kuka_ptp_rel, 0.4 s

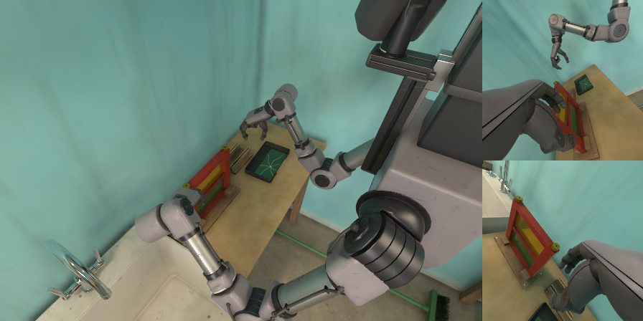R joints 27 -6 115 8 -107 -18, 536 -202 1108, 0 0 -100, 92 40 0, 50, tips 15 14 124, 23 79 125, 5 79 125, -11 40 66, -27 38 59. L joints 24 23 111 76 -99 -42, 503 208 1108, 7 -27 -96, -24 93 -28, 50, tips 15 -14 124, 23 -79 125, 5 -79 125, -11 -40 66, -27 -38 59. Torso joints 563. Base. Camera 130 548 1828, 37 -60 -71, -84 -54 1

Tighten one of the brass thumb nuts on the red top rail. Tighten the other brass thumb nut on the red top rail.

END
